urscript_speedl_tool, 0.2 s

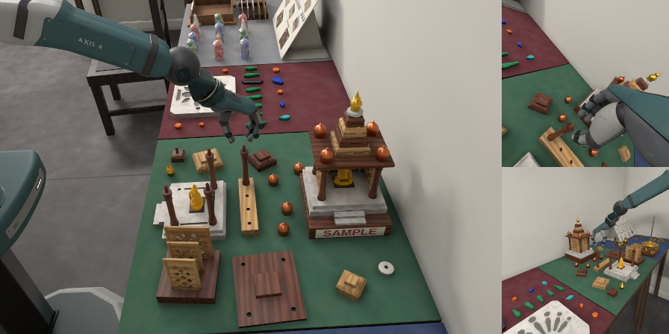R -45 585 774, 0 100 0, 97 0 23, 27, tips 15 26 125, 24 68 126, 7 68 125. Base. Camera 766, -2 66 75, 100 4 0

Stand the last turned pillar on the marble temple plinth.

speedl(in_tool([0.006, 0.007, 0.008, 0.00, 0.00, 0.00]), a=5)
rq_move(183)
set_thumb([0.000, 0.000, 0.000])
set_index([0.000, 0.000, 0.000])
set_middle([0.000, 0.000, 0.000])
set_base([0.000, 0.000, 0.00])
